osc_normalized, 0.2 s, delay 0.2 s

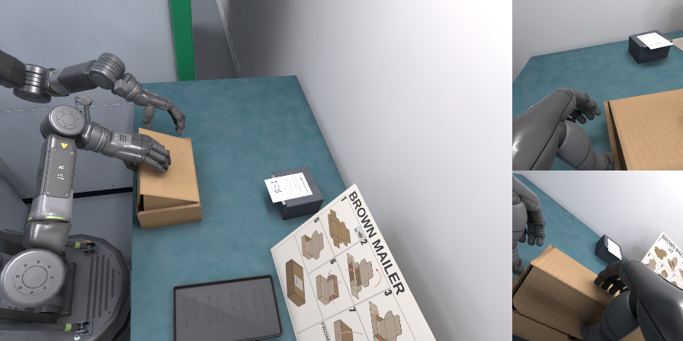R 456 7 984, 25 -1 -97, 97 -5 25, 64, tips 13 6 124, 21 85 126, 4 86 125, -13 84 122, -27 86 109. L 502 142 953, 11 -44 -89, -98 -22 -1, 60, tips 14 -9 124, 21 -84 125, 4 -84 125, -12 -84 122, -28 -87 109. Base. Camera 549 -560 1671, 20 58 -79, 97 -21 9

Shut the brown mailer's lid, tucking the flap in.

[-0.001, -0.003, -0.003, 0.000, 0.000, 0.000, -0.02, 0.000, 0.000, 0.000, 0.000, 0.000, 0.000, 0.000, 0.000, 0.000, 0.000, 0.009, 0.000, 0.000, 0.000, 0.000, 0.000, 0.000, 0.000, 0.000, 0.000, 0.000, -0.25, 0.000, 0.000, 0.000, 0.000, 0.000, 0.000, 0.000, 0.000, 0.000, 0.000, 0.000, 0.000, 0.000, 0.000, 0.000, 0.000, 0.000, 0.000]
